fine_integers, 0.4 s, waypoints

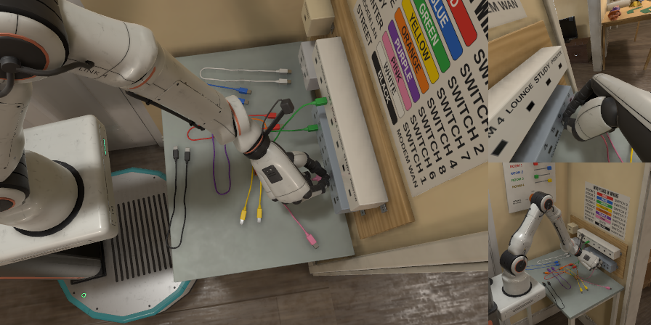R 683 -85 129, 73 6 -68, -1 -99 -10, 0, tips 21 60 174, 26 74 176, 9 64 89, -14 61 80, -31 60 72. Camera 450 -270 920, 7 32 -95, 97 -24 -1
68350,-8455,12872,-28014,803,-12080,0,2105,5957,17354,2572,7449,17633,936,6390,8939,-1399,6103,7952,-3135,5950,7212

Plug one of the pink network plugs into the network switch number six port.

67928,-8410,12590,-28000,734,-11947,172,2136,4883,17688,2346,8391,17819,837,6276,10211,-1402,5640,9145,-2958,5529,8232
